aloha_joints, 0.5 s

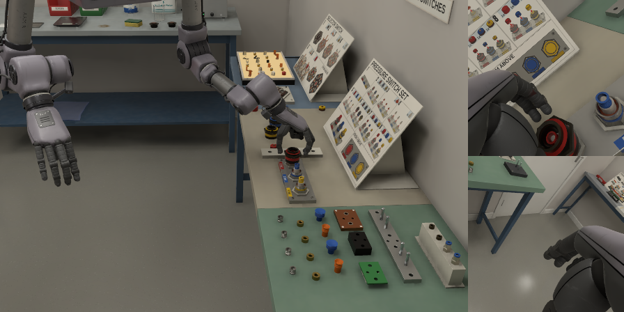R joints -22 12 135 6 -76 8, 350 -300 213, 0 0 -100, 100 0 0, 96, tips 15 -12 123, 26 105 124, 5 106 125, -16 106 122, -40 102 103. L joints -13 5 96 -29 -64 66, 369 380 66, 0 0 -100, -57 -82 0, 62, tips 15 -8 124, 24 -86 125, 5 -86 125, -11 -40 66, -27 -38 60. Torso joints 694. Base. Camera 1361 -521 781, -72 49 -49, 56 83 1
[-0.235, 0.083, 1.682, -0.500, -1.120, 1.145, 0.65, 0.015, -0.008, 0.124, 0.024, -0.086, 0.125, 0.005, -0.086, 0.125, -0.011, -0.040, 0.066, -0.027, -0.038, 0.060, -0.376, 0.206, 2.356, 0.111, -1.326, 0.148, 1.00, 0.015, -0.012, 0.123, 0.026, 0.105, 0.124, 0.005, 0.106, 0.125, -0.016, 0.106, 0.122, -0.040, 0.102, 0.103, 0.694, 0.000, 0.000, 0.000]

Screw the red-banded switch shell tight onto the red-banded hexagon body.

[-0.231, 0.080, 1.668, -0.509, -1.114, 1.149, 0.55, 0.015, -0.013, 0.124, 0.023, -0.080, 0.125, 0.005, -0.081, 0.125, -0.011, -0.040, 0.066, -0.027, -0.038, 0.060, -0.376, 0.207, 2.356, 0.112, -1.326, 0.149, 1.00, 0.015, -0.012, 0.123, 0.026, 0.105, 0.124, 0.005, 0.106, 0.125, -0.016, 0.106, 0.122, -0.040, 0.102, 0.103, 0.694, 0.000, 0.000, 0.000]
